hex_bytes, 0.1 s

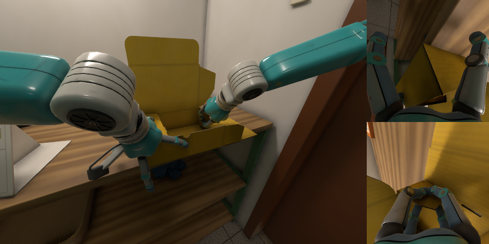R 84 212 415, -28 76 58, -29 51 -81, 3, tips 0 -7 121, 5 0 122, 0 10 123, -7 0 122. L -82 218 253, 5 84 54, -99 10 -7, 126, tips 0 90 112, 90 0 112, 0 -89 112, -90 0 112. Base. Head -16 28. Camera 1103, 0 46 89, 100 0 0

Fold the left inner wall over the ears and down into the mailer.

800800800800800800FFF800800800800800800800800800800800800800800800800800800000800800800800800800800800800800800800800800800800800
